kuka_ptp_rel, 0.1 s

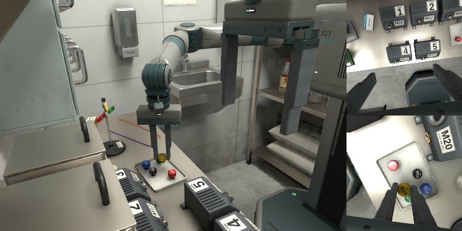R joints 91 23 -103 75 94 -78 -8, 711 -136 59, 0 0 -100, 87 -49 0, 29. L joints 96 30 -68 80 91 -115 52, 674 207 327, 0 0 -100, 0 -100 0, 128. Torso joints 615. Camera 949 487 480, -38 -84 -39, -90 43 -4

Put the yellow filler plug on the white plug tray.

R: PTP_REL {A1 -0.56, A2 0.04, A3 -0.08, A4 0.02, A5 -0.47, A6 0.62, A7 0.39}
R: GRIP(0.0)
